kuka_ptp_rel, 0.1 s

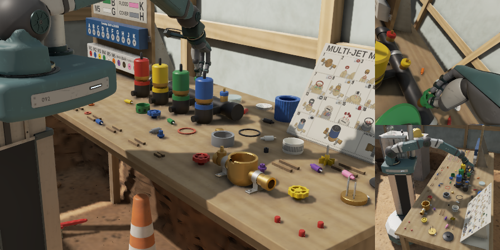R joints -96 70 48 25 0, -34 769 130, 0 -1 -100, -10 100 -1, 9, tips 15 34 125, 24 58 126, 7 58 125. Torso joints 724. Base. Camera 940 -609 504, -57 76 -32, 80 60 1

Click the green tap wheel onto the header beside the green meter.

GRIP(0.0)
SET_thumb({thumb_x 0.0, thumb_y 1.4, thumb_z 0.0})
SET_index({index_x 0.0, index_y -2.5, index_z 0.0})
SET_middle({middle_x 0.0, middle_y -1.5, middle_z 0.0})
